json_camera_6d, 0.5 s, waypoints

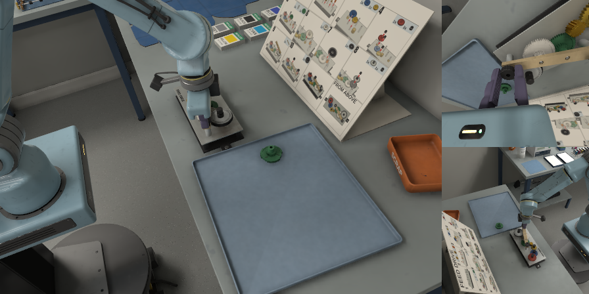R -36 -73 766, 13 68 73, -2 -73 68, 23. Base. Camera 589, -12 -67 -73
{"arm": {"position": [-0.036, -0.073, 0.766], "rotation": [-0.992, 0.100, 0.079, -0.020, -0.730, 0.683], "gripper": 0.023}, "base": [0.000, 0.000, 0.000]}

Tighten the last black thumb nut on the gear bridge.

{"arm": {"position": [-0.023, -0.067, 0.760], "rotation": [-0.407, -0.631, 0.660, 0.904, -0.383, 0.191], "gripper": 0.014}, "base": [0.000, 0.000, 0.000]}
